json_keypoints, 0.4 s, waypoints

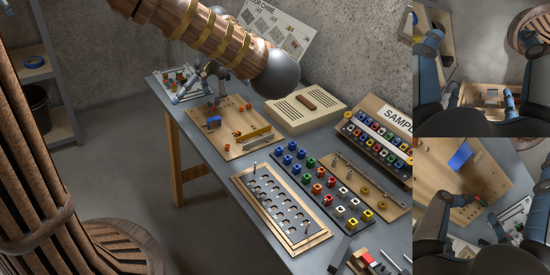R 569 -199 64, -3 2 -100, 47 89 1, 52, tips 0 -36 179, 146 0 158, 0 36 178, -146 0 157. L 293 653 278, 0 0 -100, 39 -92 0, 195, tips 0 110 179, 110 0 179, 0 -110 179, -110 0 179. Base. Camera -300 -779 788, 61 43 -66, 57 -82 0
{"right": {"points": [572.6, -201.2, 184.1, 552.3, -230.6, 63.9, 586.0, -166.5, 64.4], "thumb": [0.0, -35.8, 178.7], "index": [145.6, 0.2, 158.0], "middle": [0.4, 36.3, 178.4], "ring": [-146.0, -0.1, 157.5]}, "left": {"points": [293.0, 652.7, 397.6, 334.4, 553.6, 277.4, 251.3, 752.3, 277.9], "thumb": [0.0, 109.8, 178.8], "index": [109.8, 0.0, 178.8], "middle": [0.0, -109.8, 178.8], "ring": [-109.8, 0.0, 178.8]}, "base": [0.0, 0.0, 0.000]}

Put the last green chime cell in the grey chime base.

{"right": {"points": [573.6, -201.0, 149.6, 553.4, -231.1, 29.6, 586.1, -166.8, 29.7], "thumb": [0.0, -35.6, 178.6], "index": [146.1, 0.2, 157.7], "middle": [0.5, 35.6, 178.4], "ring": [-146.3, -0.1, 157.2]}, "left": {"points": [293.0, 653.5, 397.2, 334.3, 554.2, 277.1, 251.2, 752.9, 277.4]}}
